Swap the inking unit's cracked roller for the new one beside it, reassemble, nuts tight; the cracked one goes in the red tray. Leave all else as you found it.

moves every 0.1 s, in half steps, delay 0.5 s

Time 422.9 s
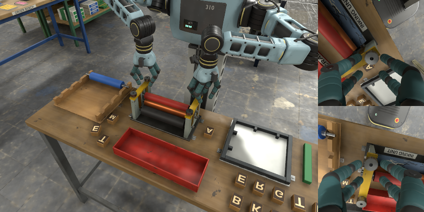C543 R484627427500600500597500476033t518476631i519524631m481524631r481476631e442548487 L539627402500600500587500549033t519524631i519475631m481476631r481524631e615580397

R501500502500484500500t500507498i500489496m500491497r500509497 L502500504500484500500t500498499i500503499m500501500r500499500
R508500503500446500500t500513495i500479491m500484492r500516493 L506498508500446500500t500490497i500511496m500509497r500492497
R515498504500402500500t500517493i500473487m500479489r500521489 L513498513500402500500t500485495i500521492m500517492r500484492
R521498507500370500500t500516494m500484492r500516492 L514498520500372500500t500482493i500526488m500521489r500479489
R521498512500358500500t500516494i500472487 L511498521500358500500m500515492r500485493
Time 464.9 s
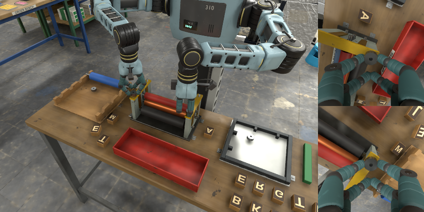C543 R472627412500600501403500475020t519482631i519518631m481505627r481494627e440568481 L520627382500600500500500400019t519517631i519482631m481494627r481505627e594581396

R499498494500448500500
L503498501
Rt500514495i501480492m500493497r500508497 L501498502500496500500
Rt500512496i501483493m500496498r500504498
Ri501483493
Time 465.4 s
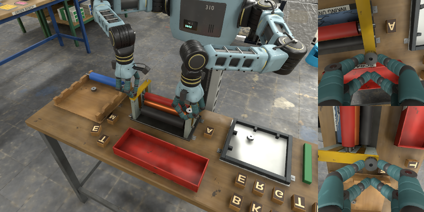C543 R469627408500600500475500403020t519482631i519518631m481505627r481494627e440569480 L522627377500600500587500451019t519517631i519482631m481494627r481505627e596582396

Rt500509497i501487495m500497498r500503498 Lt500488496i500518492m500508496r500492496
R501500502500502500500t500503499i500495498m500499499r500501499 L499500503500504500500t500496499i500506498m500503499r500497499
R502502504500514500500t500499500i500501500m500501500r500499500 L497500504500514500500t500501500i500499500m500499500r500501500
R503502510500554500500t500497500i500503500m500503500r500497500 L492502506500554500500t500503500i500497500m500497500r500503500
R506502517500598500500t500495500i500505500m500505501r500495501 L487502509500596500500t500505500i500495500m500495500r500505500
